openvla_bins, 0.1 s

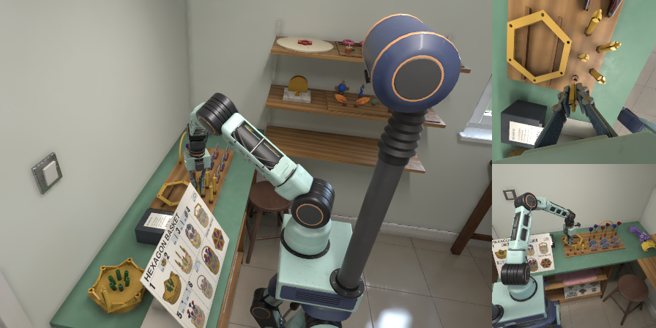R -206 108 1370, -6 83 56, 93 -15 33, 14. Base. Camera 970, 6 -83 -55

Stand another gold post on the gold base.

120 129 110 128 127 127 0 128 128 128
